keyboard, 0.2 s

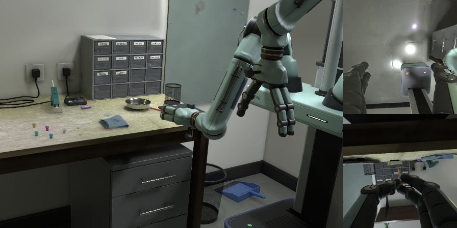R 18 454 1519, -56 10 82, -82 -13 -55, 0, tips 0 -8 176, 15 10 177, -15 3 175. L 286 333 1087, 0 100 0, -54 0 84, 152, tips 0 92 177, 15 -91 178, -15 -91 178. Camera 532, 2 29 96, 100 -6 0

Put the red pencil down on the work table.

R> d7 f16 s5 i6 e1 l1
